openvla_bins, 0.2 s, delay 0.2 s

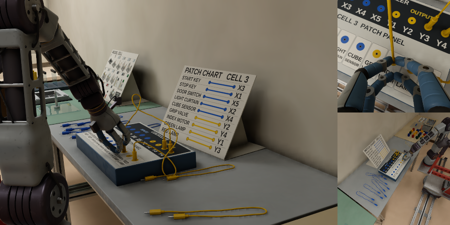R -159 105 1425, 35 75 56, 78 10 -62, 1, tips 19 -8 145, 18 9 145, -18 5 145, -18 -5 145. Base. Camera 510, -6 -97 -23

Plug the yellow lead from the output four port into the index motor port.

128 125 128 128 128 128 35 129 122 129 128 135 130 128 135 129 128 120 129 128 128 128
